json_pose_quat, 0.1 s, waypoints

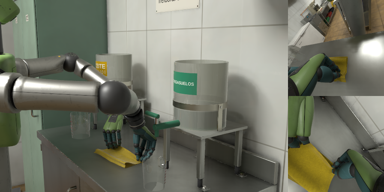R 550 -47 19, -21 -15 -96, 87 42 -26, 0, tips 14 41 125, 21 50 126, 4 48 126, -12 47 122, -27 49 109. L 469 108 26, 5 8 -100, 60 80 10, 0, tips 14 -40 125, 21 -51 126, 3 -49 127, -13 -47 122, -28 -49 109. Camera 175 -1169 481, 33 93 -18, 94 -33 -1
{"right": {"position": [0.550, -0.047, 0.019], "rotation": [0.051, -0.522, -0.843, 0.123], "gripper": 0.000, "thumb": [0.014, 0.041, 0.125], "index": [0.021, 0.050, 0.126], "middle": [0.004, 0.048, 0.126], "ring": [-0.012, 0.047, 0.122], "little": [-0.027, 0.049, 0.109]}, "left": {"position": [0.469, 0.108, 0.026], "rotation": [0.010, 0.315, 0.948, 0.048], "gripper": 0.000, "thumb": [0.014, -0.040, 0.125], "index": [0.021, -0.051, 0.126], "middle": [0.003, -0.049, 0.127], "ring": [-0.013, -0.047, 0.122], "little": [-0.028, -0.049, 0.109]}}

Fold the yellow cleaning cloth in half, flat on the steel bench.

{"right": {"thumb": [0.015, 0.040, 0.124], "index": [0.021, 0.055, 0.126], "middle": [0.004, 0.056, 0.125], "ring": [-0.012, 0.059, 0.122], "little": [-0.028, 0.058, 0.109]}, "left": {"thumb": [0.015, -0.040, 0.123], "index": [0.021, -0.056, 0.126], "middle": [0.003, -0.056, 0.126], "ring": [-0.014, -0.060, 0.123], "little": [-0.029, -0.059, 0.110]}}
